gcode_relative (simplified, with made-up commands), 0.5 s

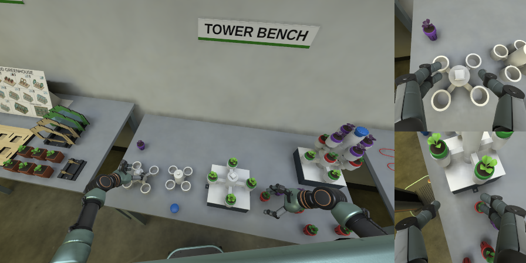R 313 -331 880, 25 43 -87, 86 -50 0, 76, tips 0 -47 146, 12 45 147, -12 46 147. L 534 270 819, 59 -31 -74, -47 -88 0, 68, tips 0 43 145, 12 -43 146, -12 -43 146. Base. Head -5 52. Camera 126 -7 1634, 61 -5 -79, -9 -100 0

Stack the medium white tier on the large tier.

T1 G91 G1 X0.0 Y0.0 Z0.0 A0.0 B0.0 C0.0 S75.8
T2 G91 G1 X-0.5 Y0.2 Z-38.8 A0.0 B0.0 C0.0 S52.0
T2 M100 (thumb) 0.0 -7.7 0.0
T2 M100 (index) 0.0 7.5 0.0
T2 M100 (middle) 0.0 7.5 0.0
